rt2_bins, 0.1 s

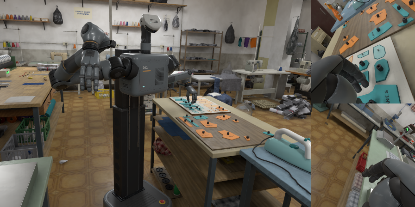R 331 -490 399, 0 0 -100, 82 -57 0, 96, tips 17 -13 122, 29 106 123, 6 107 125, -18 107 121. L -62 622 61, 3 0 -100, -100 6 -3, 30, tips 17 -22 123, 25 -69 125, 6 -69 124, -13 -42 62. Base. Camera 1131 -904 583, -70 65 -28, 67 74 4

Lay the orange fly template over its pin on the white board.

0 128 128 128 128 128 128 0 128 128 128 128 128 128 128 128 128 128 128 128 141 123 131 128 128 125 181 128 128 128 128 128 128 128 128 128 128 128 128 128 128 128
